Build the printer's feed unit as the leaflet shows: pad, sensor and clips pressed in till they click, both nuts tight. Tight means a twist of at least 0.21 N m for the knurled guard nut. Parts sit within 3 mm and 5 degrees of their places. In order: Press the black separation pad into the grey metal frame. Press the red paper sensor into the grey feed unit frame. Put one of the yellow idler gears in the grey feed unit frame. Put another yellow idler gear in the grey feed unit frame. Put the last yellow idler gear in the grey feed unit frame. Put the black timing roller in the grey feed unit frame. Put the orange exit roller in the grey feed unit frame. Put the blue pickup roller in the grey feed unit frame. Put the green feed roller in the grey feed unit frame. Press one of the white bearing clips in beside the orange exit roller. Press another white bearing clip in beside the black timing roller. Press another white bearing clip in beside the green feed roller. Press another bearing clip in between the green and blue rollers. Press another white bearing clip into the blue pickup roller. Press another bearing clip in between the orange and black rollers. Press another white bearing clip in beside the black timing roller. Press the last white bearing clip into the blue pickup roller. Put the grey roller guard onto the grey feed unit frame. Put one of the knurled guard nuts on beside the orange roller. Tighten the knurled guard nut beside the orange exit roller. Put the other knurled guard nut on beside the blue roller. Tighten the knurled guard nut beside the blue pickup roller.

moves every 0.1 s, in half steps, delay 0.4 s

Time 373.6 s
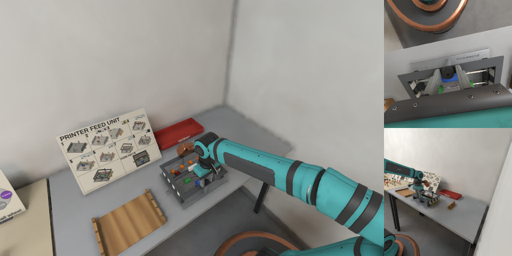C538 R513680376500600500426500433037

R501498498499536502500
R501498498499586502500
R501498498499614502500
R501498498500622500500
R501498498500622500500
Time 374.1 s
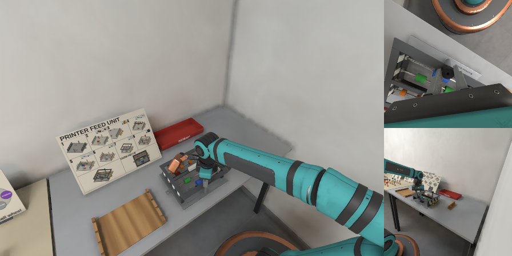C538 R513680376501600500479500402027

R501498498500622500500
R501498498500622500500
R501498498500622500500
R501498498500620500500
R501498498500618500500
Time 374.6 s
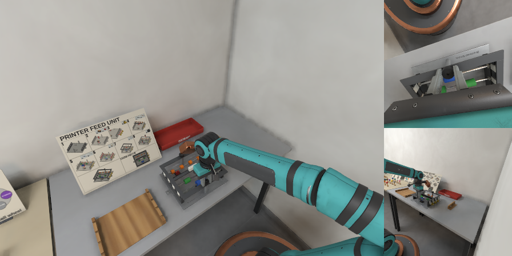C538 R513680376500600500409500459027

R503498500500610500500
R503498500500596500500
R503498500500562500500
hold
hold
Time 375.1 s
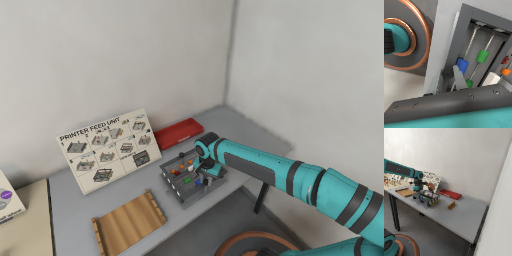C538 R513680376500600500411500545027

hold
R501498498500528500500
R501498498500558500500
R501498498500578500500
R501498498500578500500
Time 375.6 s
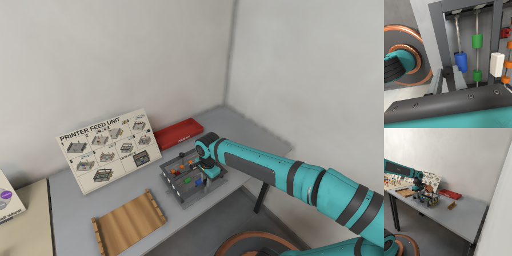C538 R513680376499600500439500579026

R501498498500482500500
hold
hold
hold
hold
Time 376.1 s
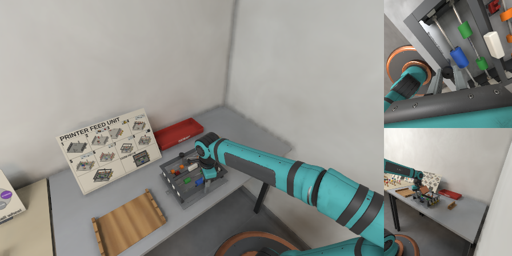C538 R513680376500600501480499598026

R501498498500510500500
R501498498500522500500
R501498498500532500500
R501498498500534500500
R501498498500534500500
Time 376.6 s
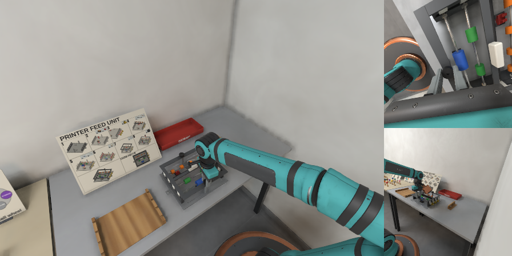C538 R513680376500600500458499591025

R501498498500532500500
R501498498500522500500
hold
hold
hold
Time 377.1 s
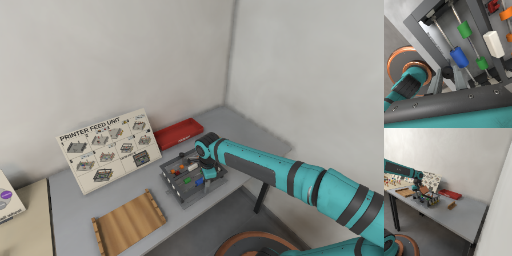C538 R513680376500600501478499597025

R501498498500502500511
hold
hold
hold
hold
hold
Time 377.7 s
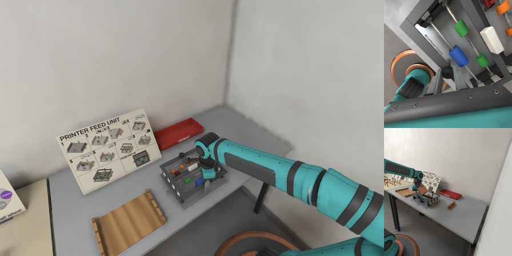C538 R513680376500600501486499599029

R503478500
R502456501500496500500
R494422508500476500500
R487400518500452500540
R480384528498430499540
R480382532498418499538
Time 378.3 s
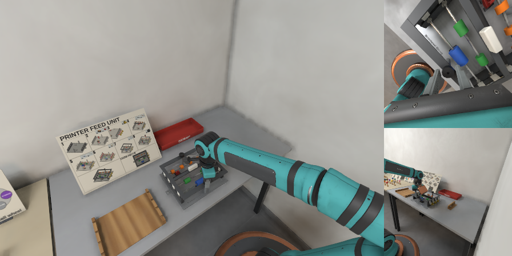C538 R513678376500600500487500599036

R481394530500420500500
R484414526500430500500
R487440518500450500500
R491462513500466500500
R497480505500482503500
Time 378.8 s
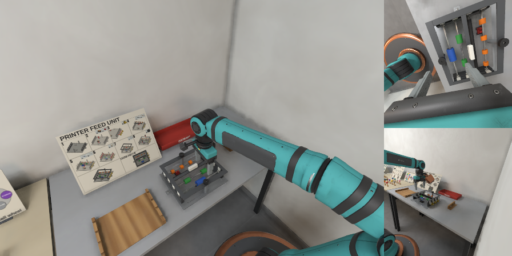C538 R509654382500600500444500583080

hold
hold
hold
hold
hold
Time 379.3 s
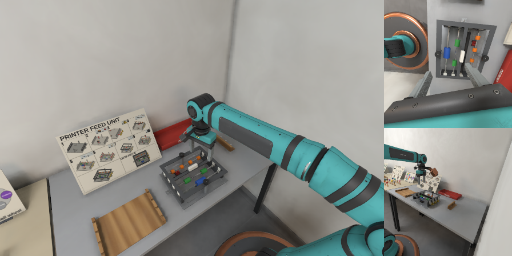C538 R507644385500600500420500560080

hold
hold
hold
hold
hold
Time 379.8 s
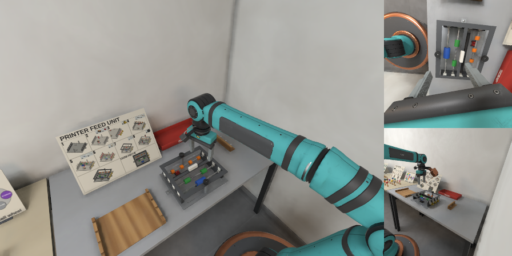C538 R507644385499600500420500560080

hold
hold
hold
hold
hold
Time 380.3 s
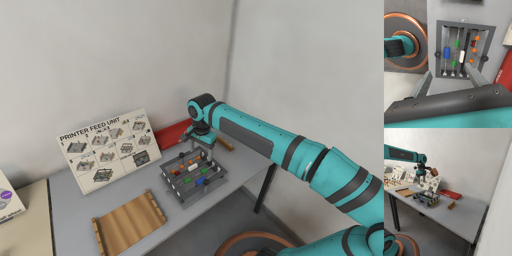C538 R507644385499600500420500560080

done
